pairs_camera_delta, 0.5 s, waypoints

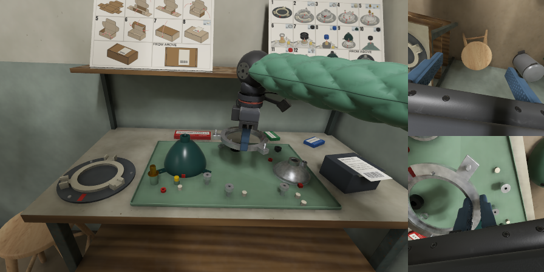R 117 26 550, -3 89 45, -19 43 -88, 15. L -661 -68 324, -3 90 44, -100 -3 0, 110. Base. Camera 401, 3 -90 -44

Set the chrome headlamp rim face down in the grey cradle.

R: position x=-135 y=-29 z=-9 rotation rx=-0.6 ry=+19.7 rz=+9.8 grip=-14 | L: position x=-1 y=+0 z=+1 | base forward=+0 left=+0 turn_left=+0.0
